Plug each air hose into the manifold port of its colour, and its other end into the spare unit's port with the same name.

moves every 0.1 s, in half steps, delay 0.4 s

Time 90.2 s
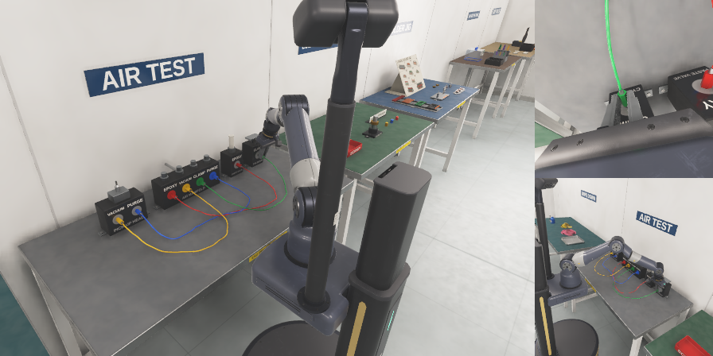C530 R498687621477595520434500425014e524598534

R475494523
hold
hold
hold
hold
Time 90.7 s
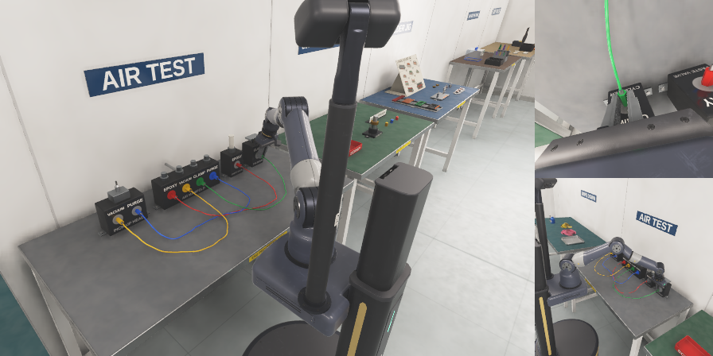C530 R497687622477595519434499425014e524600535

R491496505506500503500
R503496494503500500500
R506496492500500500500
hold
R502496496
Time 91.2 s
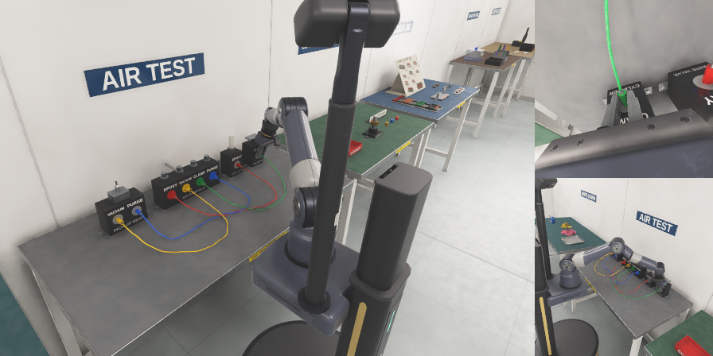C530 R496687623477595520434499425014e523600536

R500496497
R500496497
R500496497
hold
hold
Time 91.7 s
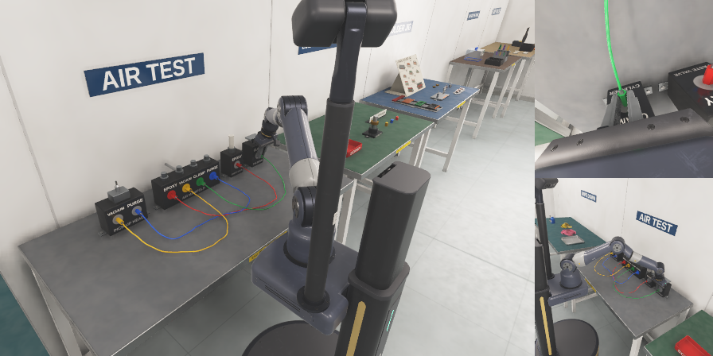C530 R496687623477595520434500425014e524599535

R502496496500500500536
hold
hold
hold
hold
hold
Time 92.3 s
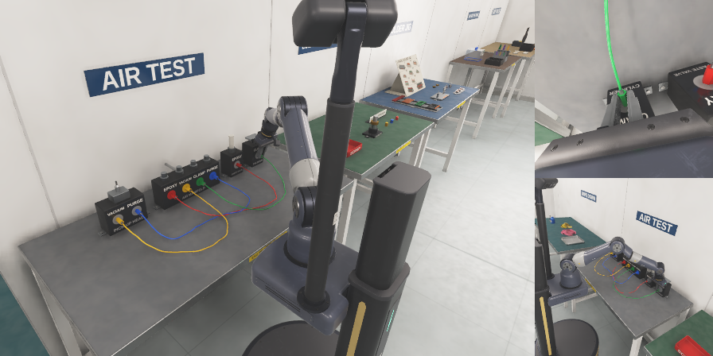C530 R496687623477595520434500425017e524599535

hold
hold
R503492497
R504480496
R512460489
